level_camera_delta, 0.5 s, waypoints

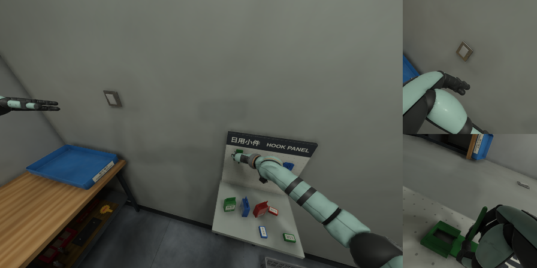R 193 480 513, 16 44 88, -98 -3 19, 0, tips 16 31 91, 16 46 92, 5 38 54. L -375 126 304, 85 26 47, 53 -30 -79, 81, tips 13 10 103, 18 -89 104, 3 -89 105. Base. Camera 750, 0 57 82, 100 0 0

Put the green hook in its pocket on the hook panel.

R501520500500500500500t501503499i500497498m500500500 L500500500500500500500 B500500500
